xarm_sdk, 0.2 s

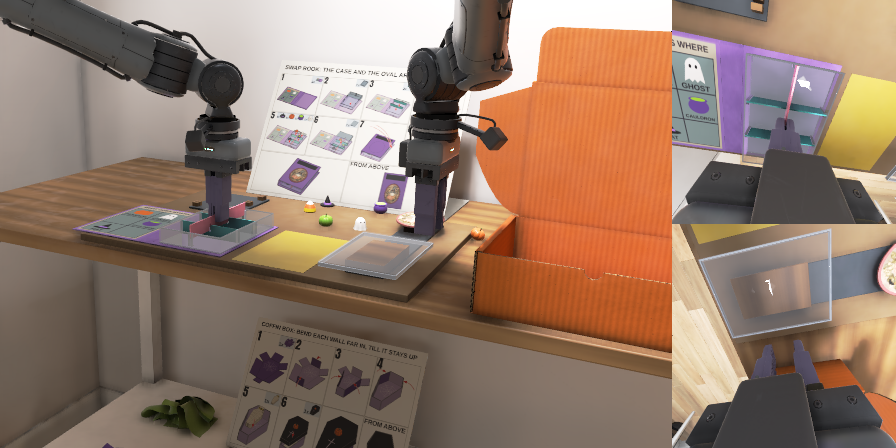R 183 -261 87, 0 0 -100, 100 0 0, 28. L 181 91 52, 0 0 -100, 1 -100 0, 1. Base. Camera -810 -559 376, 88 39 -28, 42 -91 3
right.set_servo_cartesian([182.9, -260.9, 87.1, 179.9, 0.1, 90.2])
right.set_gripper_position(255)
left.set_servo_cartesian([181.1, 90.7, 52.0, -180.0, -0.2, 0.3])
left.set_gripper_position(11)
base.move(0.0, 0.0, 0.0)

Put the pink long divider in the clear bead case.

right.set_servo_cartesian([183.1, -261.1, 87.3, 179.9, 0.1, 90.2])
left.set_servo_cartesian([181.0, 90.8, 46.8, -180.0, -0.2, 0.2])
left.set_gripper_position(3)
base.move(0.1, 0.0, 0.0)
